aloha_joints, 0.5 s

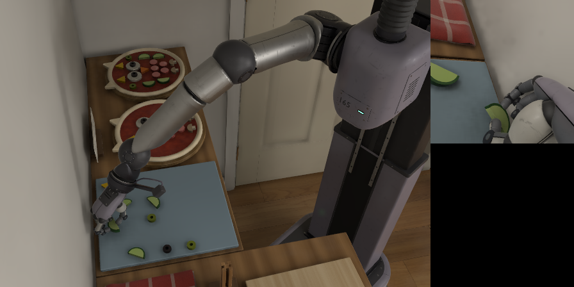R joints 106 1 -18 62 71 -18 -65, 663 -239 32, 0 0 -100, 100 0 0, 8, tips 14 24 90, 15 53 91, 5 36 55, -8 34 50. Torso joints 825. Base. Camera 929 390 987, -48 -50 -72, -73 68 1
[1.853, 0.020, -0.310, 1.087, 1.244, -0.313, -1.139, 0.10, 0.014, 0.024, 0.090, 0.015, 0.053, 0.091, 0.005, 0.036, 0.055, -0.008, 0.034, 0.050, 0.825, 0.000, 0.000, 0.000]

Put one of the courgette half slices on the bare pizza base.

[2.179, 0.525, -0.208, 1.482, 0.940, -0.641, -2.078, 0.00, 0.015, 0.030, 0.088, 0.016, 0.047, 0.089, 0.005, 0.037, 0.053, -0.008, 0.035, 0.048, 0.825, 0.000, 0.000, 0.000]
